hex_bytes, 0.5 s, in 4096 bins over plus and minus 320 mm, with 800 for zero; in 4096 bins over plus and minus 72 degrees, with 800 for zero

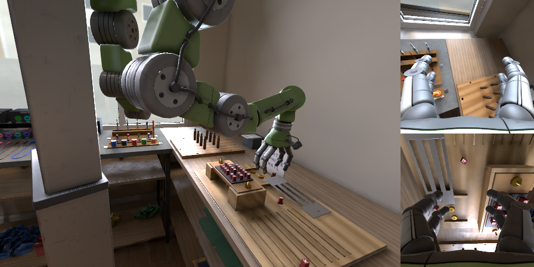R 283 298 640, -5 100 7, -92 -2 -39, 81, tips 18 -53 146, 18 44 145, -18 47 146, -18 -47 146. L -211 74 1230, 10 62 78, 96 -26 8, 126, tips 18 74 147, 18 -74 147, -18 -74 147, -18 74 147. Base. Camera 425, 1 27 96, 100 -5 0

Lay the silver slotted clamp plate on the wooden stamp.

A9D5FB9477F68AA7E698580085F7B78007C07B78007B97A68008477A67FF8057FF800800800000800800800800800800800800800800800800800800800
